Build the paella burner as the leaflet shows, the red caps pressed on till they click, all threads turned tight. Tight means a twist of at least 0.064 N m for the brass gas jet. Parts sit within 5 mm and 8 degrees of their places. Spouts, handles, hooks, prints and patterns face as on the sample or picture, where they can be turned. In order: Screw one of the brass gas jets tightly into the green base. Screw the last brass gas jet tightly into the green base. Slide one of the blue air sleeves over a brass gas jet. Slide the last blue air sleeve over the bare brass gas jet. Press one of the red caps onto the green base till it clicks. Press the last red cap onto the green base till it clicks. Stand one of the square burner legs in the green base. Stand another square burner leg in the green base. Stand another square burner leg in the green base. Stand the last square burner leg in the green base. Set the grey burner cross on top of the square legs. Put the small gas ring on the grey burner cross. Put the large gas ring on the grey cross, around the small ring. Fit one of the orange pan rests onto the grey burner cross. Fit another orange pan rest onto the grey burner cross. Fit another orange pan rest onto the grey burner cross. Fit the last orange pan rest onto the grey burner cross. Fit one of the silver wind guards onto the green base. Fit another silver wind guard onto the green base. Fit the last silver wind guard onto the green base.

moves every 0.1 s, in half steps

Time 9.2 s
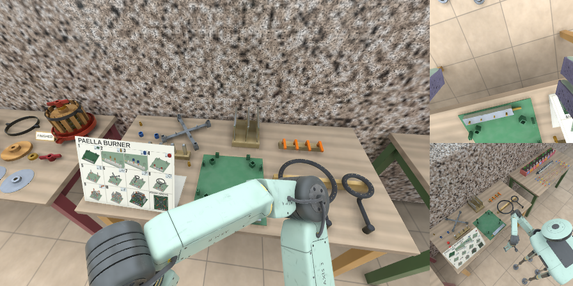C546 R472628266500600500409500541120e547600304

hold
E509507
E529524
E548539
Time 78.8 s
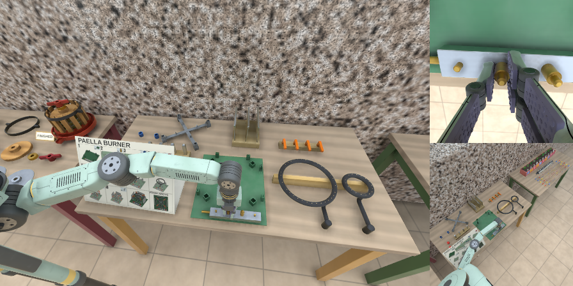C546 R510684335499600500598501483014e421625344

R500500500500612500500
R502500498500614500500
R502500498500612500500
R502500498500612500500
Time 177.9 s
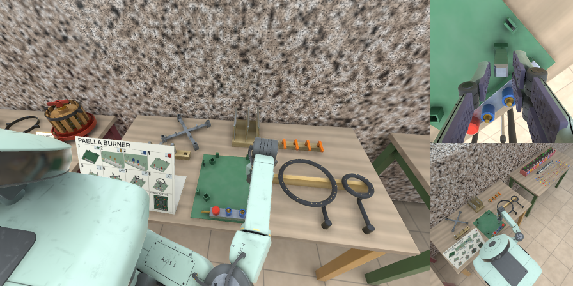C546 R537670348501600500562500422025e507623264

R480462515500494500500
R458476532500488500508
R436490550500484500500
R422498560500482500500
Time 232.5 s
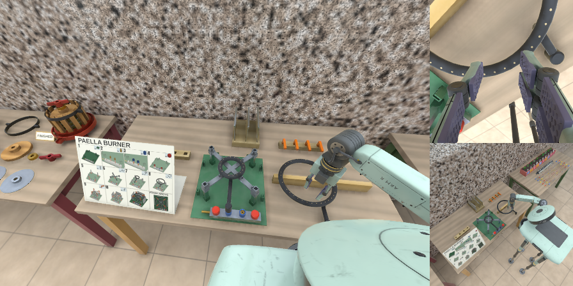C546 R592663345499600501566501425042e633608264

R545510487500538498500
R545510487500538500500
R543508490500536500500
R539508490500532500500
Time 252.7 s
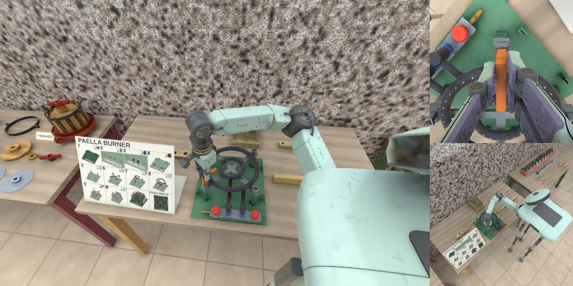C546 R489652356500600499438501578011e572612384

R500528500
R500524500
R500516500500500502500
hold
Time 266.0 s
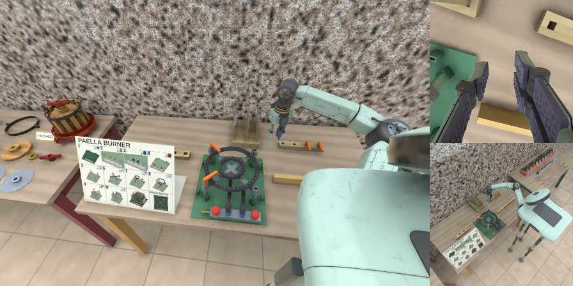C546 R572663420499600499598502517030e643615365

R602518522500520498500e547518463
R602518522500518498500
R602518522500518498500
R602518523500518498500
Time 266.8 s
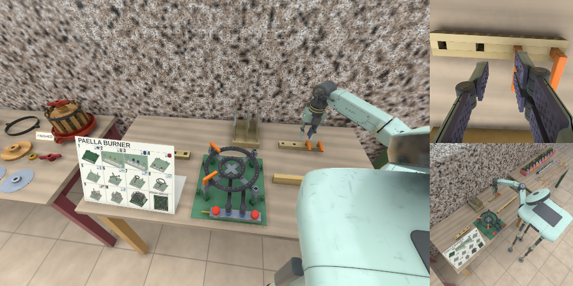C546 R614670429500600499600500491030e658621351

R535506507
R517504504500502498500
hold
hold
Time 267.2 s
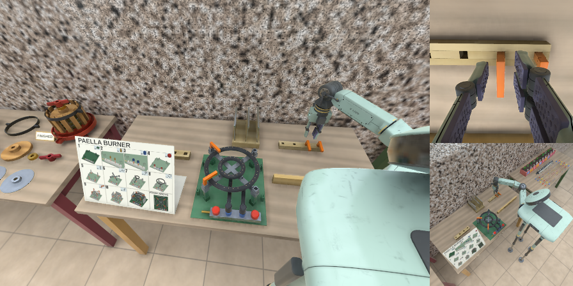C546 R618671430500600499599500488030e658621350

hold
R499508492504500499500
R496518484508502499500
R495532482510502501500
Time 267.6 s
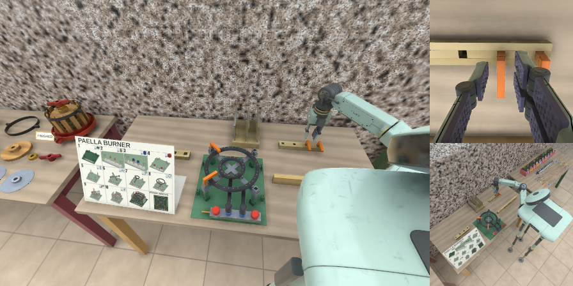C546 R618673428501600502599500488030e660622348

R498540484510502501500
R499536490
R500522498502500500470
R500514500
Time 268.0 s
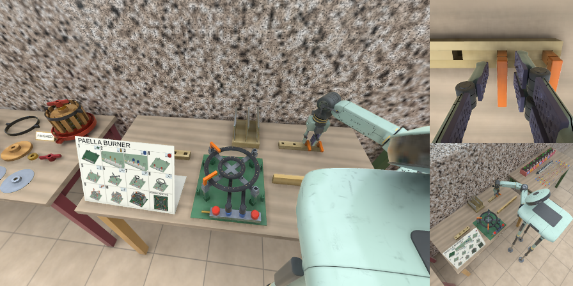C546 R618679426500600507599500487030e663625344

R500510500
hold
hold
R500500500
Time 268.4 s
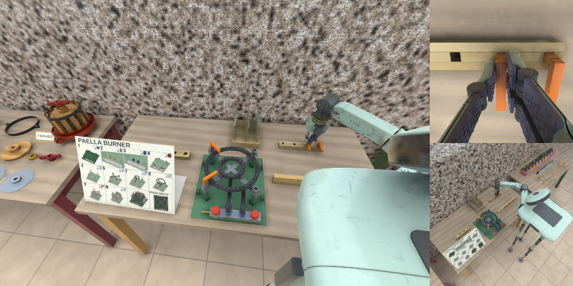C546 R618681426501600507599500487012e663626344

hold
R500498500
R500488500
R500476500
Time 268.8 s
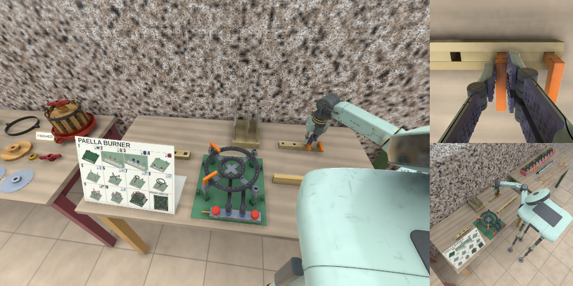C546 R618681426501600507599500487012e663625344

R500464500
R500456500500498500500
R495458497500488498500
R490466489498476498500
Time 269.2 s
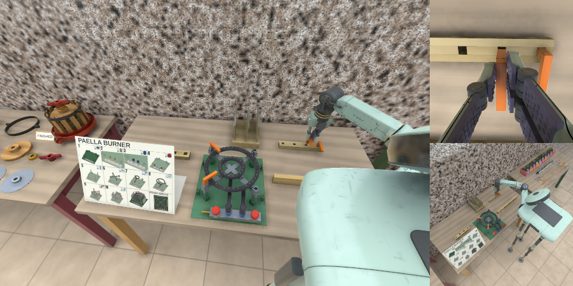C546 R618673426501600507599500488012e662621344

R481478483498466498500
R476486477500462498500e502504498
R472492476500462498500
R472492474498462498500
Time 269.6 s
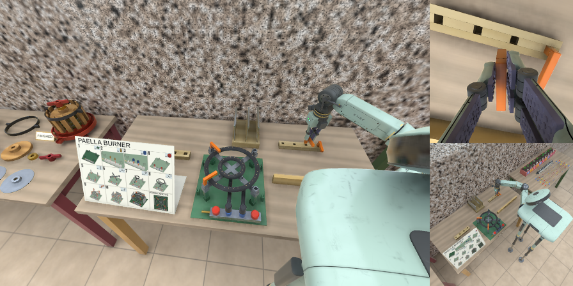C546 R613668421501600507599498517012e662621343

R472492474498462498500
R472490472498462498500
R472492472500462498500
R472492474500462498500
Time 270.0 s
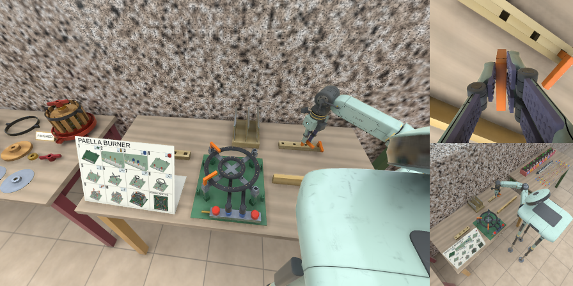C546 R607667416501600506590497544012e663621343

R472492476498462498500
R472490476498462498500
R472492474498462498500
R472492474500464498500
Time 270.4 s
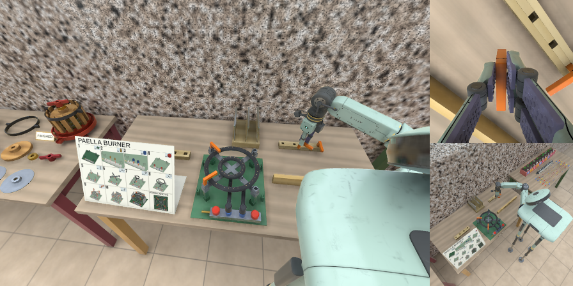C546 R601665410501600505574496567012e662621343

R472492474500464498500
R472490474498462498500e496484501
R472490474498462498500e493470497
R472490472498462498500e494476499
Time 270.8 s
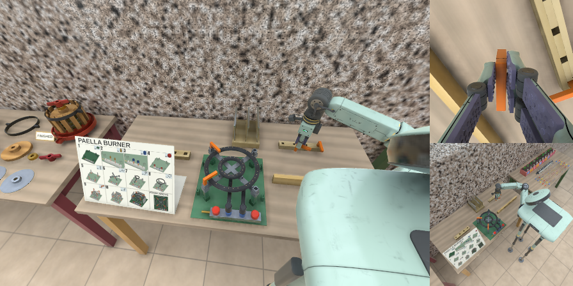C546 R595663405501600505553495585012e662618343

R472492474500462498500
R472492474500462498500
R472492474498462498500
R474492473498462498500
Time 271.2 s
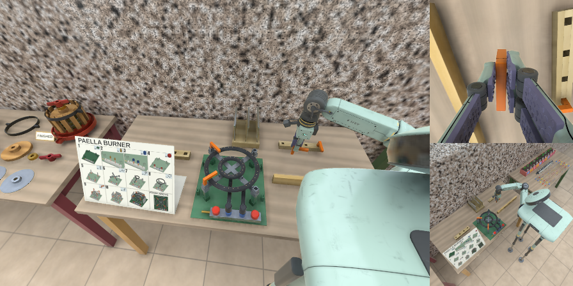C546 R589661399501600505527495596012e661617345

R472490474498462498500
R472490474500462498500
R472492474500462500500e493494507
R472492474498462500500e490472499
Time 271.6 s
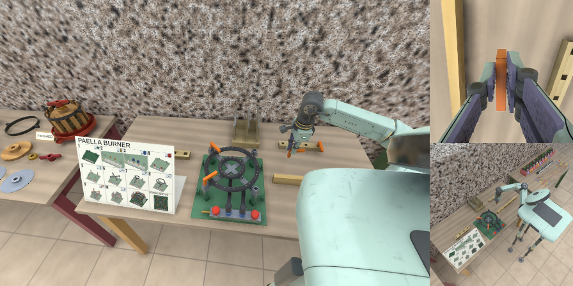C546 R584660394501600505502495600012e659616347

R472492474498464498500e490472501
R472490474500462498500e489490510
R472492476500462500500e488502516
R474492475498462500500
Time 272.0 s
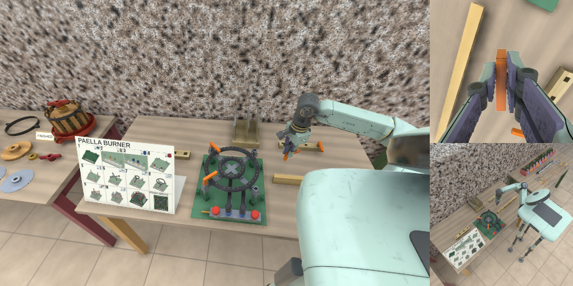C546 R578658388501600504474496597012e657613348

R472492474498462498500
R472492474498462498500
R472490474500462498500
R472490474500462500500
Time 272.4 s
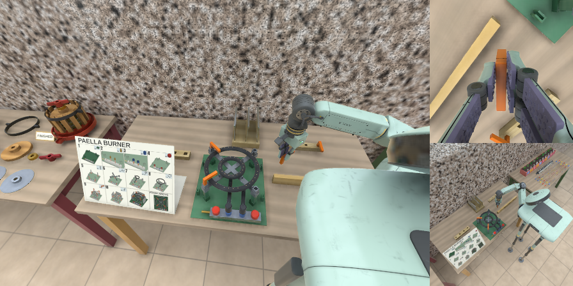C546 R572656383501600503448498586012e654614352

R472492474498462500500
R472492474498464498500e484484512
R472492474498462498500e484466502
R474490473500462500500
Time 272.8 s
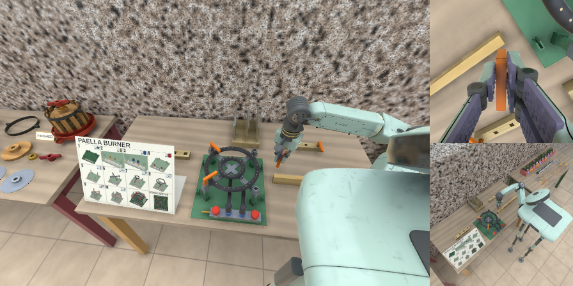C546 R565654377501600503424499565012e651611355

R472490474500462500500
R472492474498462500500
R472492474498462498500
R472492474500462498500
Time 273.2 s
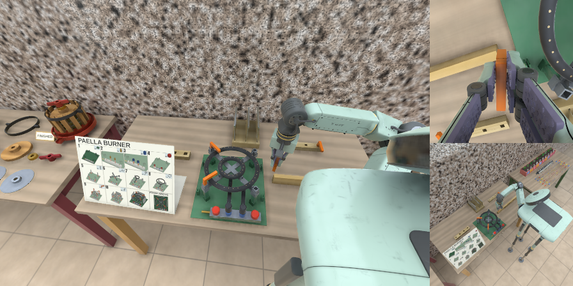C546 R559652371500600502409499541012e646611360

R472490474500462500500
R472492474498462500500
R474492473498464500500
R472492474498462500500
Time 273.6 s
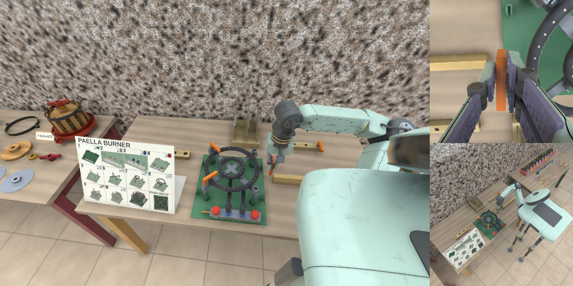C546 R553651365500600502401500515012e641612365

R472490474500462500500
R472490474500462498500
R472492474500462498500
R472492474498464500500e467496521
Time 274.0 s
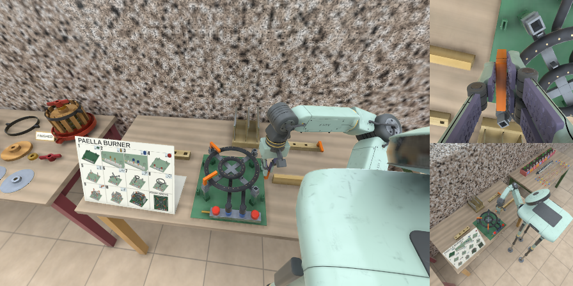C546 R547649360500600502401501486012e633612371

R472492474498464500500e477474505
R472490474498462500500e476468501
R472490474500462500500e469482511
R472492476500462500500
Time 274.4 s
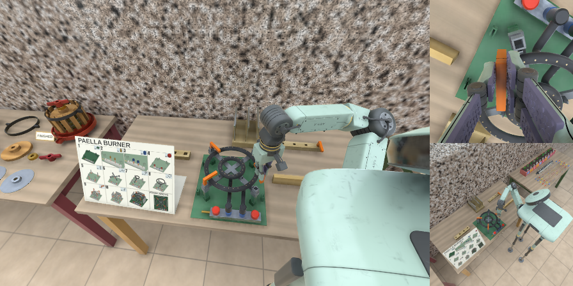C546 R541647354500600501409500459012e627607373

R476494475498464500500
R479494479498468500500
R484502486500478500500
R493510493500488500500
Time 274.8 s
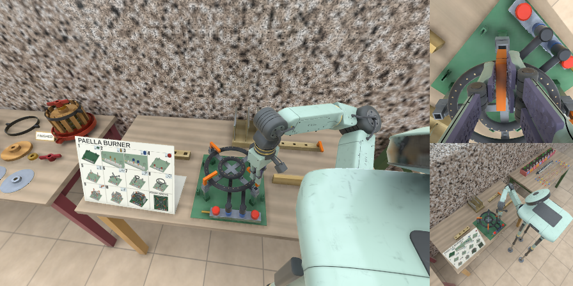C546 R537646350500600500420500440012e619608377

R497510496
R500504500500498502500
hold
R500500500500500500500
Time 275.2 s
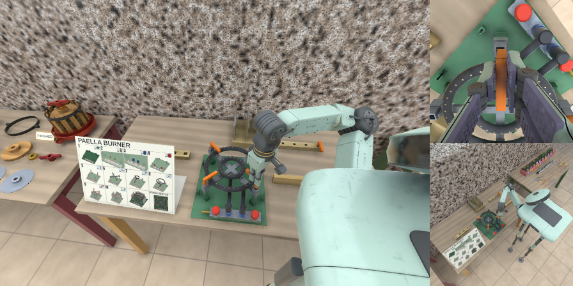C546 R536647349499600500422500438012e619609377

hold
R498510502500500498500
R499518506499500496500
R499526504499500496500
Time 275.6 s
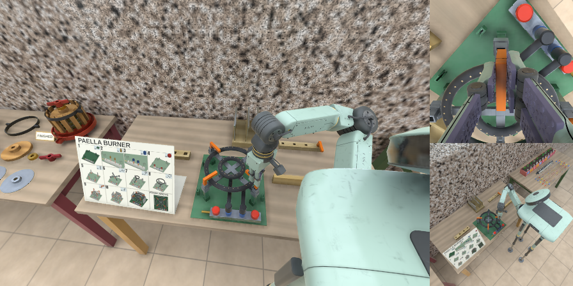C546 R536650350501600500422501438012e618610378

R500528502
R502528500
R502526500
R500516500
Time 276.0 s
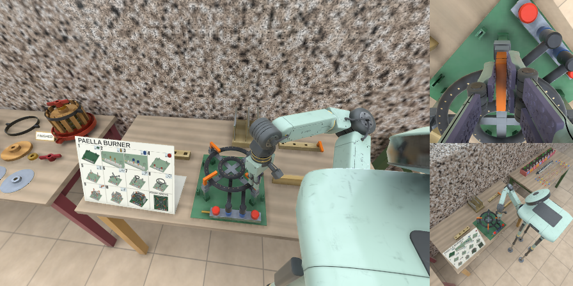C546 R536656350502600500422502438012e619612379

hold
hold
R500502500500500500510
R500502500500500500509
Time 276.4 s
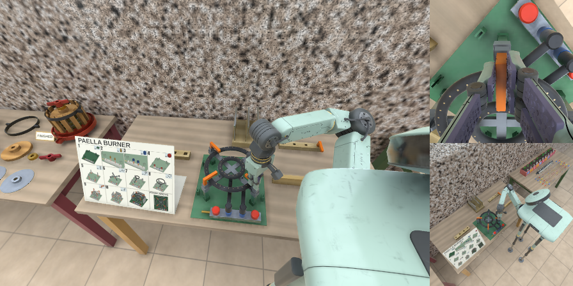C546 R536656350502600500422502438014e619613379

hold
hold
R500490500
R500472500
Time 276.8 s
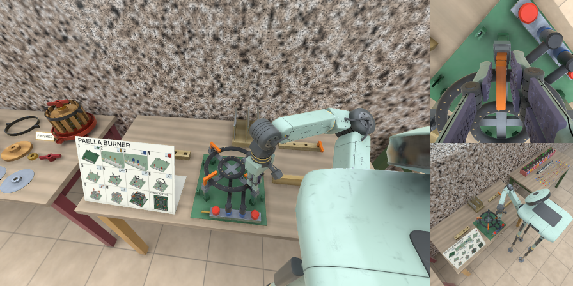C546 R536655350502600500422501438021e619613379

R507462505500502500500
R520468515500506500500
R541486530500512500509e553502476
R563504547500516500500e588496453
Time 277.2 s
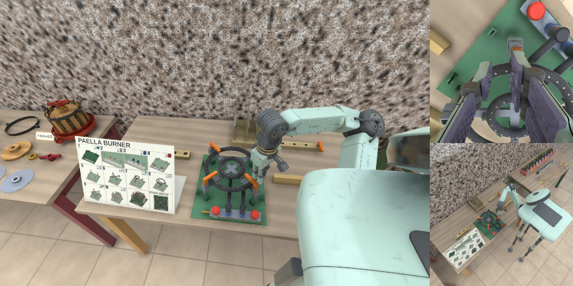C546 R542650355502600500418501443024e624611376

R579516559500518500500e602502439
R586520562500520500500e602500426
R588522566500522500500e593512428
R586520566500520500500e578506426
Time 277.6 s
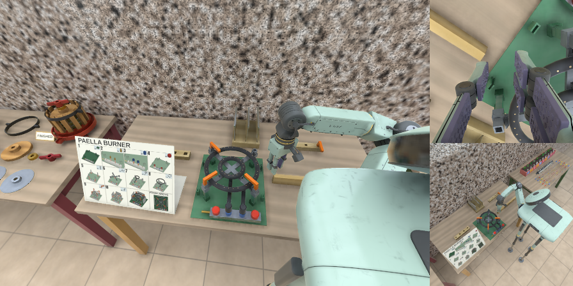C546 R560654368501600499410500456030e645612361

R586520564500520500500e566502426
R586518564502520500500e555510435
R586518566502520500500e549518444
R588520566502522498500e538498442
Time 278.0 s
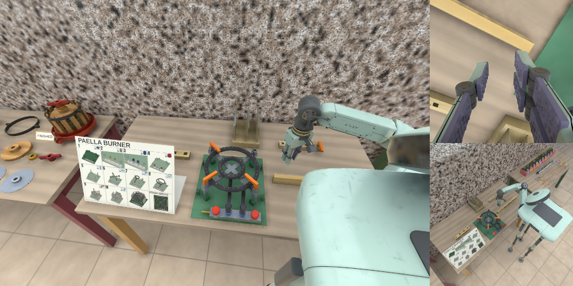C546 R577658380500600499405500468030e658615347

R586520564502520498500e529492447
R586520566502520500500e525506460
R586520566502520500500
R586520566502520500500
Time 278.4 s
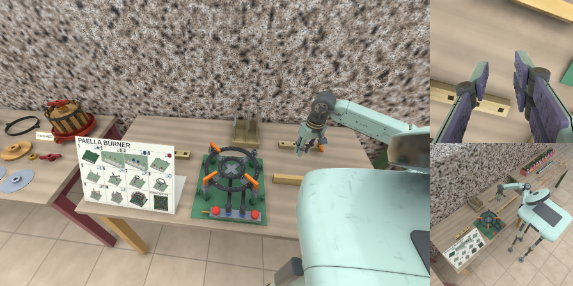C546 R598662396500600499401500484030e664616338

R586520564502522500500
R584520565500522500500
R584520567500520498500
R587520568502520498500
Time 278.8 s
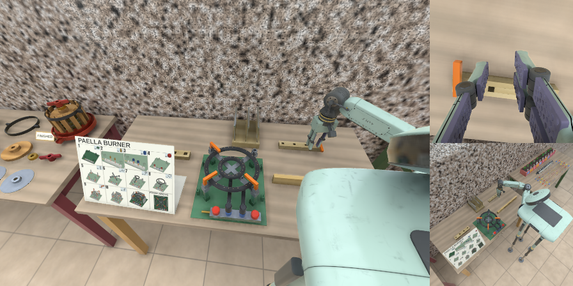C546 R616667410500600499400500499030e666620336

R582520565502520500500
R573518558502518500500
R557514546502514498500
R537508533502510498500
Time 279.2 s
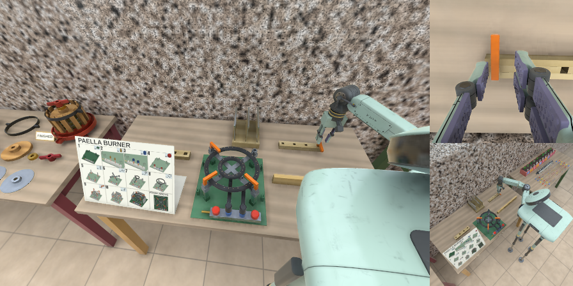C546 R631670420500600499401500511030e666623338

R519504517
R505502507
hold
R498500500500500500500
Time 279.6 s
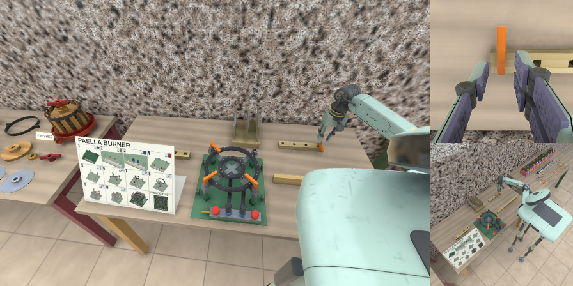C546 R632671422500600500401500512030e665623339

hold
R500504502502500500500
R501512506506500499500
R501526508508500499500
R501542508508500499500
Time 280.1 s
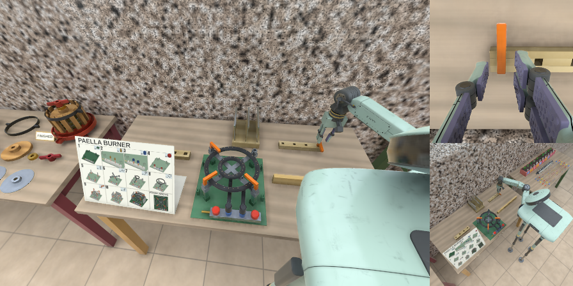C546 R633672423500600502401500513030e666625338

R499544506508500501500
R501530504
R500516500500500500470
R500510500
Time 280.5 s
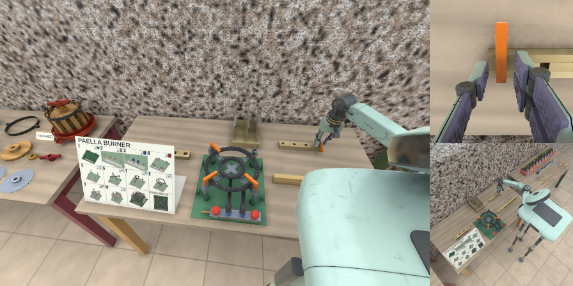C546 R633680424500600506401500513030e667628337

hold
hold
hold
R500500500
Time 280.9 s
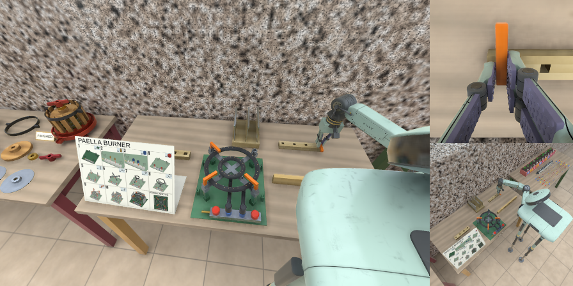C546 R633681424500600506401500513012e667629337

hold
hold
hold
R500488500
R500476500
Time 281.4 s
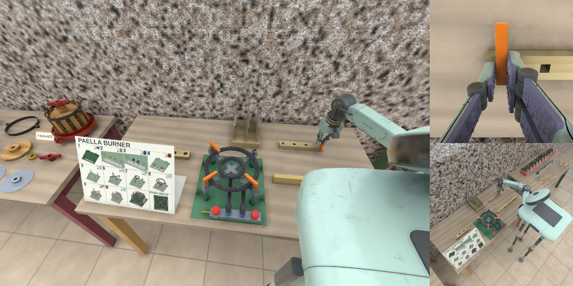C546 R633680424500600506401500513011e667628337

R500462500
R498456498
R481454495500506500500
R460458488500512500500
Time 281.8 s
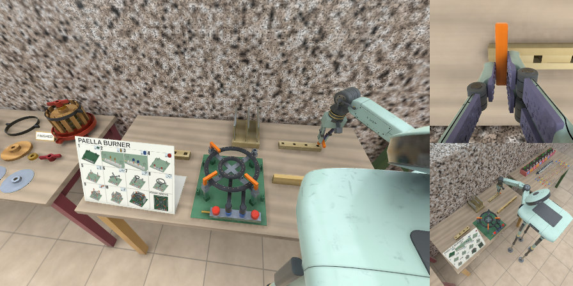C546 R632673423500600506401499513011e666624338

R430464480498518500500
R409470473498522502500
R399474470498524502500
R394472469498526502500
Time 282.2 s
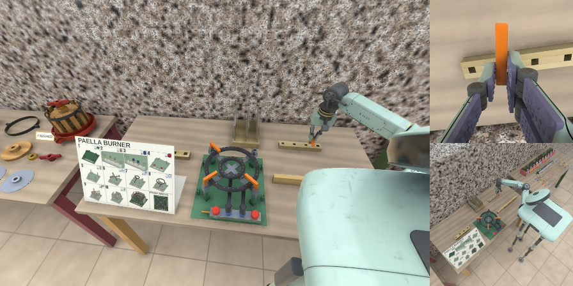C546 R614665418501600505404499529011e663618341

R394472469496524503500
R395472471496524503500
R395472471498526502500
R396472469498526502500
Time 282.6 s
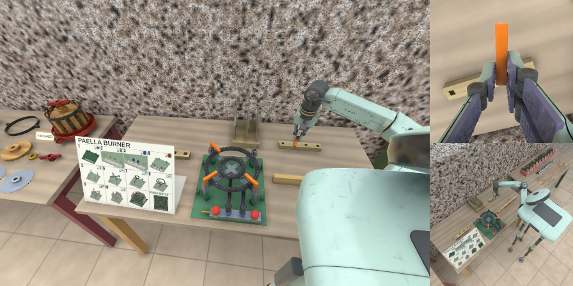C546 R591659411501600503411499546011e656611349

R398472468498524502500
R394472469498524502500
R394472469498524500500e442474547
R397472471498524500500e441488551
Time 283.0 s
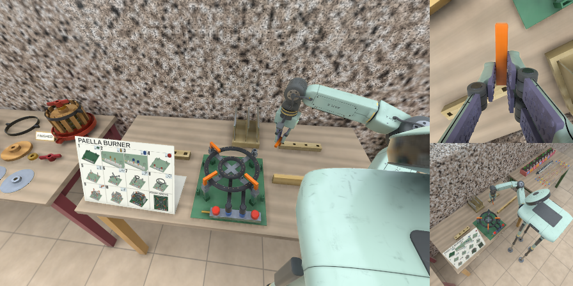C546 R572654406501600503420499560011e645604357

R395472471498526502500e435486550
R399474470498526502500e433498552
R411476473498522502500e440498543
R426482478498518502500
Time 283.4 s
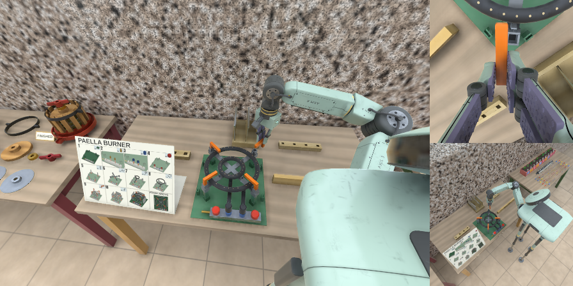C546 R548647398501600501433500574011e631602368

R454494487498512500500
R475506494
R492508499500502502500
R498504500
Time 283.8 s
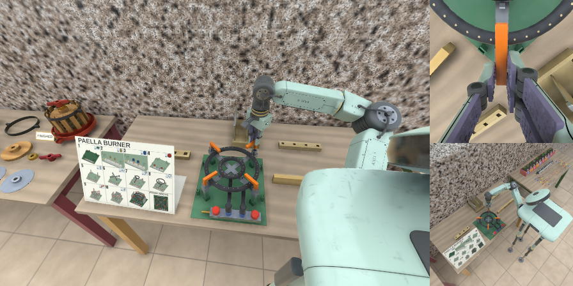C546 R541648397500600500438500578011e626601370

hold
hold
R502510502498500500500
R504520501496500503500
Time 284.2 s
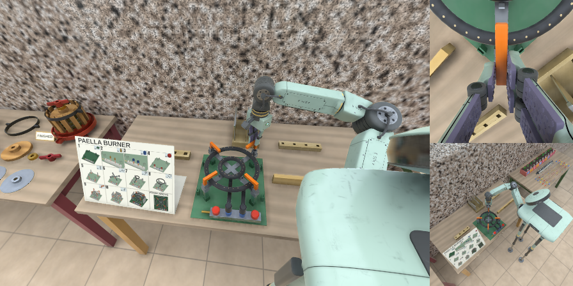C546 R541648397500600500438500578011e626601370

R502528502
R500530502
R500528500
R500524500
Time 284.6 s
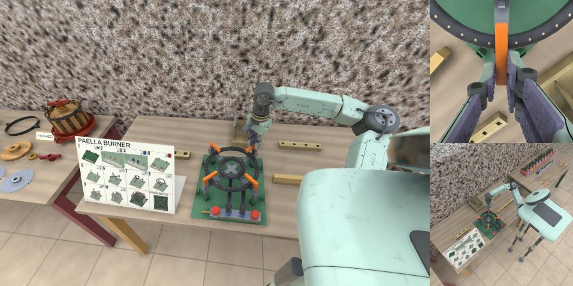C546 R541654397499600499438500578011e628604371

R500516500
hold
hold
R500506500500500500510
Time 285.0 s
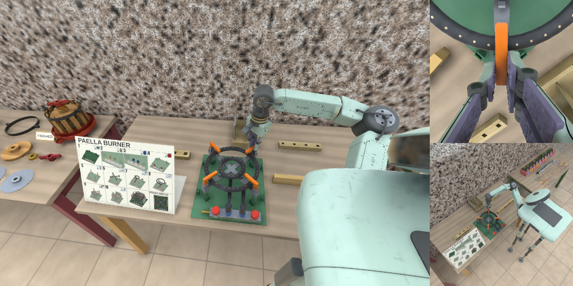C546 R541656397499600499438500578011e628605371

hold
R500502500
hold
R502494500
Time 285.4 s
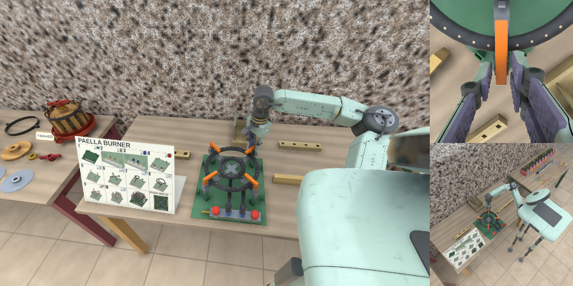C546 R541656397499600499438500578022e628605371

R500480500
R498464502
R494462511500490500500
R490472526500480500506
